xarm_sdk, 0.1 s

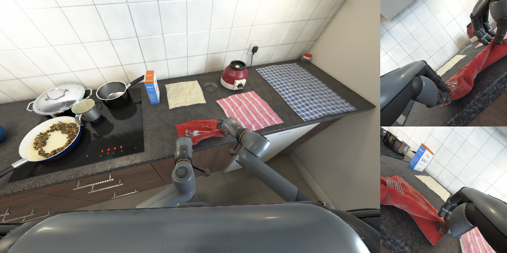R 489 -176 960, 39 16 -91, 84 33 42, 12, tips 16 33 124, 25 61 125, 6 61 125, -14 61 121. L 417 3 947, 50 2 -86, -86 -2 -50, 0, tips 16 -37 125, 24 -51 125, 6 -51 126, -13 -47 121. Base. Head -2 55. Camera 122 -3 1521, 57 -2 -82, -3 -100 0
right.set_servo_cartesian([489.2, -176.0, 960.3, 155.0, -0.5, 111.7])
right.set_gripper_position(104)
right.move_thumb(16.4, 32.6, 123.8)
right.move_index(24.8, 61.0, 124.8)
right.move_middle(5.6, 60.8, 124.5)
right.move_ring(-13.8, 60.9, 120.7)
left.set_servo_cartesian([416.6, 3.4, 947.3, -149.7, 0.2, -88.7])
left.set_gripper_position(0)
left.move_thumb(16.5, -37.5, 124.9)
left.move_index(23.8, -51.0, 125.1)
left.move_middle(5.6, -50.6, 125.6)
left.move_ring(-12.6, -47.4, 120.7)
base.move(0.0, 0.0, 0.0)
head.move(-1.9, 55.1)

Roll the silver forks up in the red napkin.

right.set_gripper_position(143)
right.move_thumb(16.4, 30.3, 123.8)
right.move_index(24.7, 63.3, 124.8)
right.move_middle(5.6, 62.8, 124.9)
right.move_ring(-13.8, 63.2, 120.7)
left.move_thumb(18.9, -58.6, 117.1)
left.move_index(22.9, -38.9, 120.4)
left.move_middle(5.6, -44.8, 123.1)
left.move_ring(-13.1, -47.8, 120.4)
base.move(-0.1, 0.0, 0.0)
